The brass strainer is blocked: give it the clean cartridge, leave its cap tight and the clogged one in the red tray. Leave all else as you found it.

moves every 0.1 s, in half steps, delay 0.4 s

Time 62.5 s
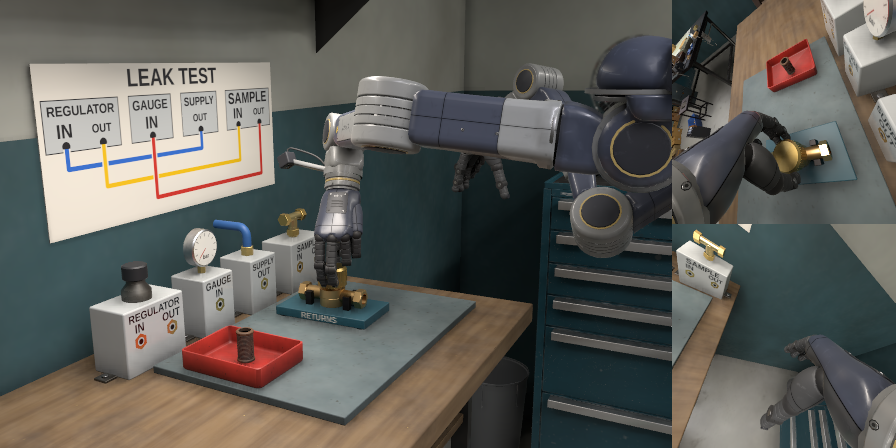C513 R570564587500600500435500576096t515488623i521606624m504606625r487607622l472604602e605566516 L496588529504598521518479596049t515489624i524425625m506426626r490460566l478461560e518519471

L497498503500608500500t500478497i499512498m500511497r500500497l501500497e493478451
L498498505502614499500t500478496r500500497
L500498504503614501500r500500497l500500498e493492440
L502498506501614502500
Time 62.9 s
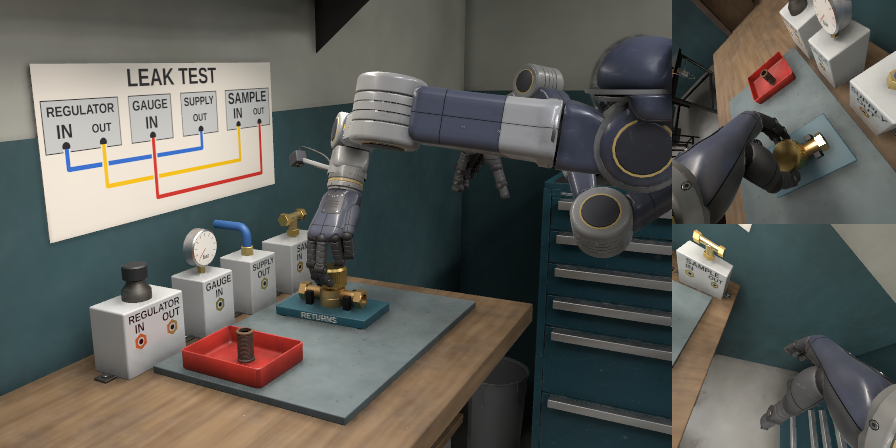C513 R570564587500600500435500576096t515488623i521606624m504606625r487607622l472604602e605566516 L496588529513598517557479579045t516486624i523426625m506427625r490460563l479461557e517516466

L504498505500614500500r500499497l500499498e497502441
L504498505499610498500
L506498504500604500500
L508498503502600499500r499499499l500499499e497534462
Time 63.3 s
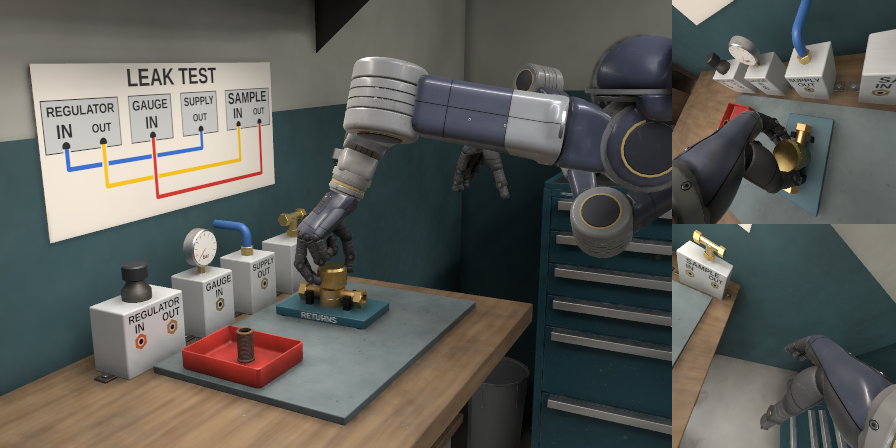C513 R570564587500600500435500576096t515488623i521606624m504606625r487607622l472604602e606566516 L496588530521598502597479508044t515486625i524426626m506427625r490461560l479461554e515513452

L507498501501598497500
L507498501499596498500
L509498501500594500500r500498499l500499499e496548502
L508498499499596498500e498542516
